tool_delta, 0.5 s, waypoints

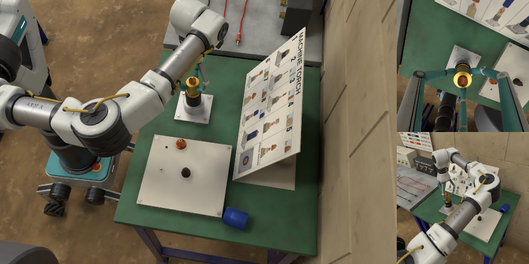R -40 933 680, 0 100 0, -29 0 -96, 36, tips 0 -24 199, 20 12 199, -21 13 199. Camera 1912, -2 88 48, 100 2 0

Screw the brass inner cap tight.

R500499500500500630485t500519494i476486490m522483491
